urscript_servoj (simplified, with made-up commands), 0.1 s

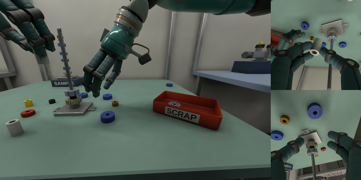R joints 107 64 -73 125 84 -60 -60, 451 -25 94, 17 44 -88, -84 53 10, 48, tips 0 -33 146, 12 32 147, -12 32 146. L joints 140 82 -98 130 -76 49 125, 442 83 186, 23 -45 -86, 69 70 -18, 11, tips 0 15 145, 12 -14 147, -12 -12 146. Torso joints 378. Base. Head -19 18. Camera 183 -30 165, 90 -31 -30, -32 -95 0
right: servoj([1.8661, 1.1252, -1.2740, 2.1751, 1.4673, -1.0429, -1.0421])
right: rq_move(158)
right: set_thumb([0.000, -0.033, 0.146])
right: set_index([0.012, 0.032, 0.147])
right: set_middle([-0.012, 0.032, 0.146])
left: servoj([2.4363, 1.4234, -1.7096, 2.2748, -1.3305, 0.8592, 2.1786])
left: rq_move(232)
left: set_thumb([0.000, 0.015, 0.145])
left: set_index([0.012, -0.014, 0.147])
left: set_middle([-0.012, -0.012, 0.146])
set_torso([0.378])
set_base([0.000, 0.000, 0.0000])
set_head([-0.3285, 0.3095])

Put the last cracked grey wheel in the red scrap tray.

right: servoj([1.8797, 1.1107, -1.2663, 2.1453, 1.4893, -1.0537, -1.0585])
right: rq_move(157)
right: set_middle([-0.012, 0.031, 0.146])
left: servoj([2.3190, 1.4417, -1.7401, 2.3485, -1.4223, 0.7762, 2.0928])
left: rq_move(255)
left: set_thumb([0.000, 0.012, 0.143])
left: set_index([0.012, -0.008, 0.145])
left: set_middle([-0.012, -0.010, 0.145])
set_head([-0.3256, 0.3094])
